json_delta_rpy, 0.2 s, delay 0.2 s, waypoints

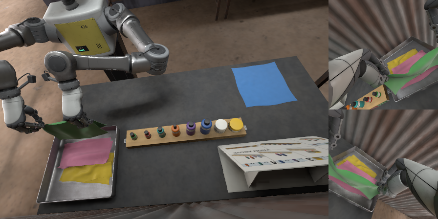R 657 -99 219, 2 0 -100, 100 0 2, 0, tips 16 37 134, 25 49 134, 7 52 135, -12 51 132. L 659 96 220, 2 0 -100, -100 0 -2, 0, tips 17 -40 133, 25 -55 135, 6 -56 135, -11 -51 131. Base. Camera 962 462 759, -50 -7 -86, 7 99 -12

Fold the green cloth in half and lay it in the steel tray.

{"right": {"position": {"x": 0.2, "y": -1.1, "z": -0.2}, "thumb": {"thumb_x": 2.0, "thumb_y": 18.0, "thumb_z": -6.0}, "index": {"index_x": -2.6, "index_y": -7.5, "index_z": -3.2}, "middle": {"middle_x": -0.2, "middle_y": -4.3, "middle_z": -2.7}, "ring": {"ring_x": 0.0, "ring_y": 0.5, "ring_z": 0.0}}, "left": {"position": {"x": -1.6, "y": -0.9, "z": 0.1}, "thumb": {"thumb_x": 1.1, "thumb_y": -14.5, "thumb_z": -5.4}, "index": {"index_x": -2.2, "index_y": 8.4, "index_z": -3.4}, "middle": {"middle_x": -0.5, "middle_y": 5.2, "middle_z": -2.4}, "ring": {"ring_x": 0.0, "ring_y": 0.1, "ring_z": 0.0}}, "base": {"forward": 0.1, "left": -0.2, "turn_left": 0.0}}
